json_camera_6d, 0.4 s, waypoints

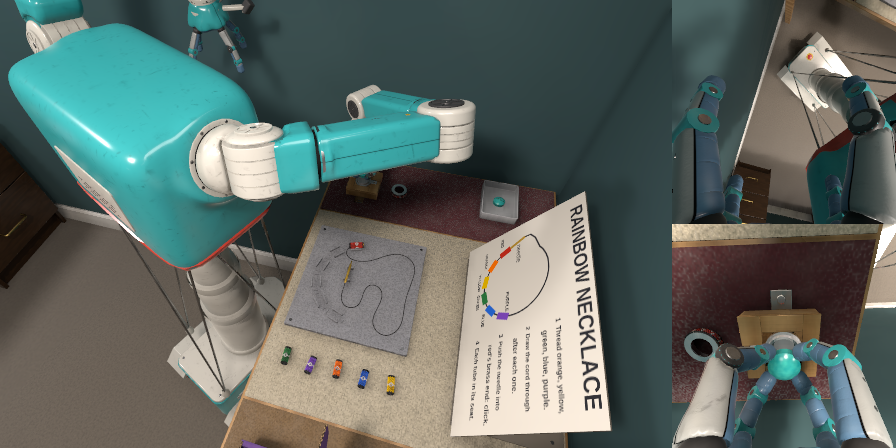R 74 -142 1096, 3 61 79, -45 -70 55, 26, tips 0 -20 123, 20 0 123, 0 20 123, -20 0 123. L -267 -382 937, 3 61 79, 77 49 -41, 126, tips 0 73 123, 73 0 123, 0 -73 123, -73 0 123. Base. Camera 841, -3 -61 -79
{"right": {"position": [0.074, -0.142, 1.096], "rotation": [-0.891, 0.375, -0.256, -0.453, -0.698, 0.554], "gripper": 0.026, "thumb": [0.000, -0.020, 0.123], "index": [0.020, 0.000, 0.123], "middle": [0.000, 0.020, 0.123], "ring": [-0.020, 0.000, 0.123]}, "left": {"position": [-0.267, -0.382, 0.937], "rotation": [0.643, -0.616, 0.455, 0.765, 0.493, -0.413], "gripper": 0.126, "thumb": [0.000, 0.073, 0.123], "index": [0.073, 0.000, 0.123], "middle": [0.000, -0.073, 0.123], "ring": [-0.073, 0.000, 0.123]}, "base": [0.000, 0.000, 0.000]}

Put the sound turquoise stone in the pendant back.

{"right": {"position": [0.074, -0.140, 1.098], "rotation": [-0.886, 0.383, -0.263, -0.463, -0.695, 0.550], "gripper": 0.012, "thumb": [0.000, -0.016, 0.122], "index": [0.016, 0.000, 0.121], "middle": [0.000, 0.015, 0.121], "ring": [-0.015, 0.000, 0.121]}, "left": {"position": [-0.268, -0.382, 0.937], "rotation": [0.643, -0.616, 0.456, 0.765, 0.493, -0.413], "gripper": 0.126, "thumb": [0.000, 0.073, 0.123], "index": [0.073, 0.000, 0.123], "middle": [0.000, -0.073, 0.123], "ring": [-0.073, 0.000, 0.123]}, "base": [0.000, 0.000, 0.000]}
